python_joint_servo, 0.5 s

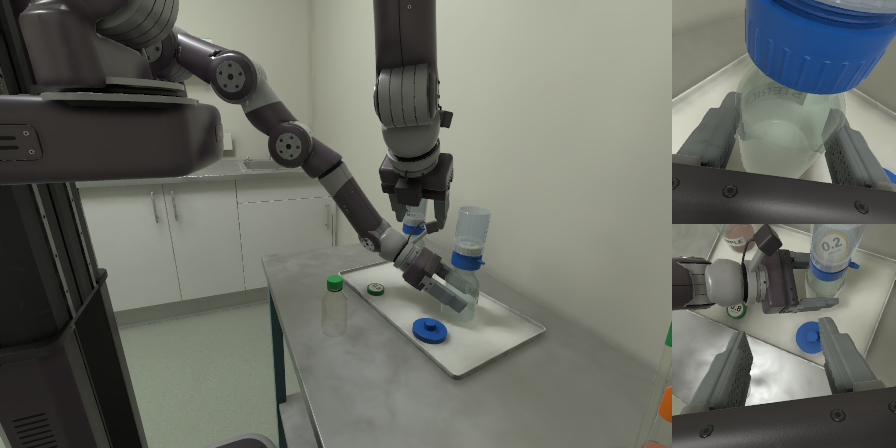R joints 11 26 42 104 120 32 11, 456 -162 250, 45 38 -80, 64 -77 -1, 58. L joints -24 109 19 16 136 34 27, 597 -140 52, 59 -68 -44, -76 -65 -1, 70. Torso joints 903. Base. Camera 144 -584 406, 33 88 -33, 94 -35 1
right.servo_j([0.194, 0.459, 0.736, 1.822, 2.095, 0.566, 0.191])
right.gripper.move(0.058)
left.servo_j([-0.411, 1.904, 0.329, 0.280, 2.373, 0.593, 0.463])
left.gripper.move(0.070)
torso.move(0.903)
base.move(0.000, 0.000, 0.000)

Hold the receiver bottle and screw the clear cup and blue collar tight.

right.servo_j([0.151, 0.386, 0.781, 1.743, 1.918, 0.441, -0.214])
left.servo_j([-0.433, 1.788, 0.483, 0.286, 2.447, 0.616, 0.395])
left.gripper.move(0.058)
